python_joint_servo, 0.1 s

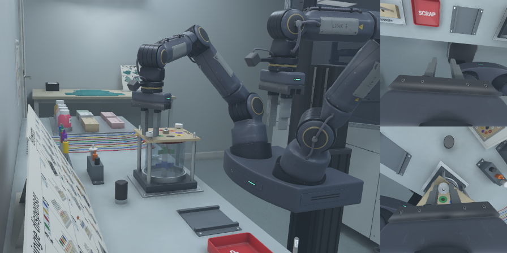R joints -17 46 22 71 -33 80 2, 512 0 193, 0 0 -100, 68 -74 0, 27. L joints -43 -15 -40 105 -30 88 5, 309 340 280, 0 0 -100, 0 -100 0, 34. Torso joints 526. Base. Camera 838 1057 432, -39 -90 -19, -92 39 5
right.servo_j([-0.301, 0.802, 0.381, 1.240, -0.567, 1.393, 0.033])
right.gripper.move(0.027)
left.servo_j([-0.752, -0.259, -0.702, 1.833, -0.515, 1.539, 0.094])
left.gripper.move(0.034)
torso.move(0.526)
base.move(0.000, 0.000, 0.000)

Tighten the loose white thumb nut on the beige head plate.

right.servo_j([-0.358, 0.790, 0.275, 1.238, -0.498, 1.361, 0.468])
right.gripper.move(0.000)
left.servo_j([-0.752, -0.257, -0.704, 1.832, -0.514, 1.538, 0.092])
